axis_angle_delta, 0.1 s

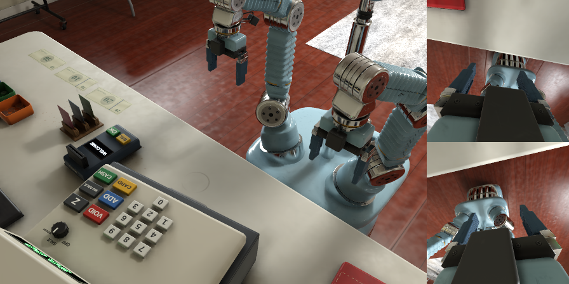R 321 -203 149, 0 0 -100, 0 -100 0, 94. L 425 203 148, 0 0 -100, 0 -100 0, 94. Camera 1048 428 788, -53 -50 -68, -68 73 -1

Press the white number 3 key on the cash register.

right position: 0.0 0.0 2.6; rotation: 0.16 -0.90 0.42 0.1
left position: 0.0 0.0 2.6; rotation: 0.20 0.13 -0.97 0.1
